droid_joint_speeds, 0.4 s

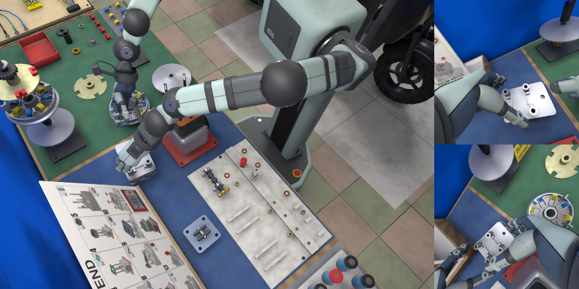R joints 113 15 56 76 36 -17 75, 637 -4 132, 27 85 -46, 24 -52 -82, 81, tips 13 -10 103, 17 88 105, 4 90 105, -11 91 102. L joints 119 13 39 75 31 -14 12, 647 88 110, -8 -44 -89, -92 -32 24, 81, tips 12 13 102, 17 -89 104, 3 -89 105, -10 -91 102. Torso joints 718. Base. Camera 651 533 880, -26 -41 -88, -88 47 4

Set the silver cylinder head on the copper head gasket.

[-0.03, -0.03, 0.00, -0.02, 0.00, 0.03, 0.03, 0.00, 0.000, 0.000, 0.000, 0.000, 0.000, 0.000, 0.000, 0.000, 0.000, 0.000, 0.000, 0.000, -0.07, 0.01, 0.09, -0.30, 0.20, -0.47, 0.29, 0.00, 0.000, 0.008, -0.001, 0.002, -0.007, -0.003, 0.000, -0.005, -0.002, 0.000, 0.000, 0.000, 0.000, 0.000, 0.000, 0.000]
